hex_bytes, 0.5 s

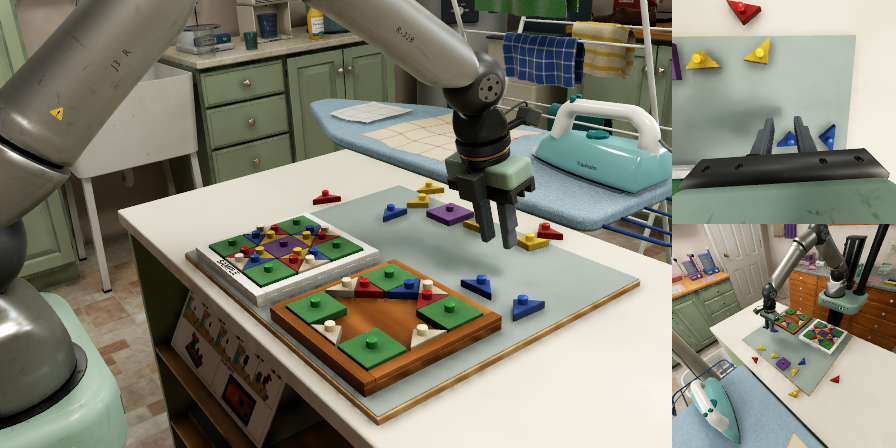R 199 395 838, 18 98 9, 61 -5 -79, 28. Base. Camera 473, -3 40 92, 100 7 0

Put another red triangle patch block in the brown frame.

DA265395473C922BACBEE800800800
